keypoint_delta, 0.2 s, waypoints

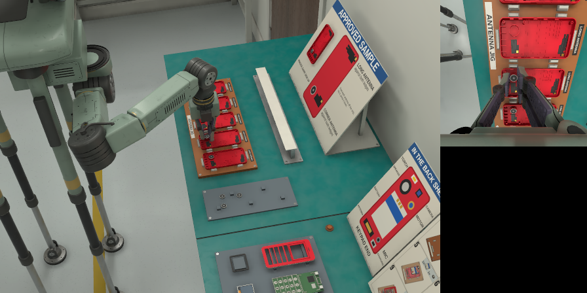R -103 1168 1262, -1 100 9, 98 -1 17, 13. Base. Camera 1203, -4 70 72, 100 5 0

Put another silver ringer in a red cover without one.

R500500500485500497515500503 B500500500
